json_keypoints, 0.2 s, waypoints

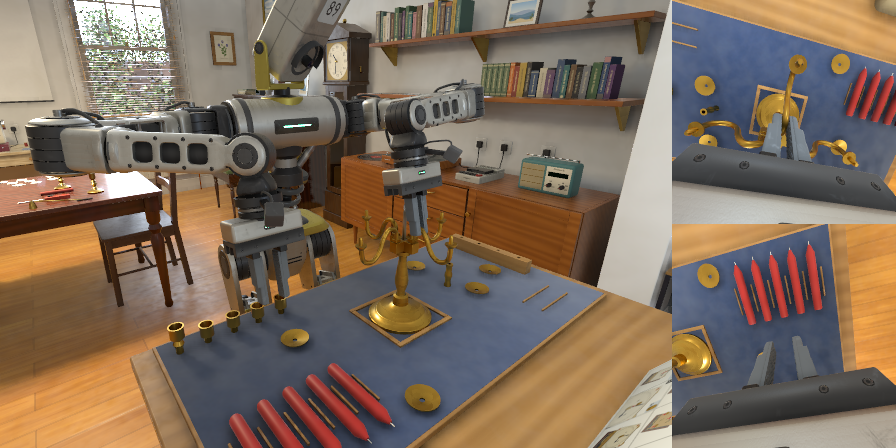R 457 -243 1014, 18 0 -98, 5 -100 0, 25. L 456 67 1048, 23 2 -97, 6 -100 0, 9. Base. Camera 941 -453 1316, -78 52 -35, 56 83 -1
{"right": {"points": [435.9, -244.0, 1131.7, 456.2, -221.1, 1013.5, 458.4, -265.8, 1013.7]}, "left": {"points": [428.2, 65.4, 1164.9, 456.7, 52.8, 1048.1, 455.1, 81.5, 1048.2]}, "base": [0.0, 0.0, 0.000]}

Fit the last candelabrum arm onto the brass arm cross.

{"right": {"points": [436.0, -244.0, 1131.6, 456.3, -221.1, 1013.4, 458.5, -265.8, 1013.6]}, "left": {"points": [427.8, 65.2, 1163.9, 456.4, 56.9, 1047.2, 455.3, 77.3, 1047.3]}}
